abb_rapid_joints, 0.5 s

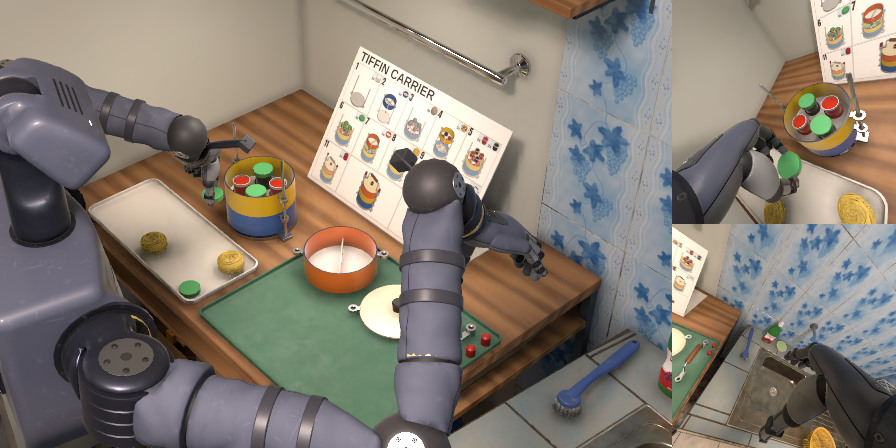R joints 84 46 -53 104 -117 99 -134, 569 -227 393, 0 0 -100, 100 0 0, 96, tips 15 -12 123, 21 106 124, 4 106 125, -13 107 122, -28 104 102. L joints 59 83 -78 120 40 -84 105, 436 464 129, 0 1 -100, -50 -87 -1, 22, tips 15 -19 124, 15 -70 125, 7 -43 65, -10 -40 58, -21 -41 52. Torso joints 710. Base. Camera -93 -1064 1332, 36 69 -63, 88 -47 -1
T_ROB_R: MoveAbsJ [84.4,46.3,-53.2,104.2,-116.6,99.4,-133.7], vmax, fine, tool0;
T_ROB_R: g_MoveTo 96.0;
T_ROB_R: Set_thumb [15.0,-12.0,123.1];
T_ROB_R: Set_index [21.1,105.6,124.2];
T_ROB_R: Set_middle [4.0,106.3,125.3];
T_ROB_R: Set_ring [-12.5,106.7,121.6];
T_ROB_R: Set_little [-28.1,104.4,102.2];
T_ROB_L: MoveAbsJ [59.5,83.1,-78.2,120.1,40.2,-83.8,105.0], vmax, fine, tool0;
T_ROB_L: g_MoveTo 22.1;
T_ROB_L: Set_thumb [14.7,-19.4,124.4];
T_ROB_L: Set_index [14.6,-69.8,125.2];
T_ROB_L: Set_middle [6.7,-43.2,64.5];
T_ROB_L: Set_ring [-9.6,-40.4,58.0];
T_ROB_L: Set_little [-21.4,-40.7,52.3];
Set_torso [709.9];
Set_base [0.0,0.0,0.0];

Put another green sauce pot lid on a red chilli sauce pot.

T_ROB_R: MoveAbsJ [84.4,46.4,-53.2,104.4,-116.5,99.4,-133.6], vmax, fine, tool0;
T_ROB_L: MoveAbsJ [62.4,74.9,-76.5,100.3,42.0,-78.1,93.8], vmax, fine, tool0;
T_ROB_L: g_MoveTo 7.5;
T_ROB_L: Set_thumb [15.7,-32.5,122.4];
T_ROB_L: Set_index [16.2,-58.3,122.5];
T_ROB_L: Set_middle [6.7,-44.2,62.7];
T_ROB_L: Set_ring [-10.6,-43.1,55.6];
T_ROB_L: Set_little [-21.3,-41.2,51.7];
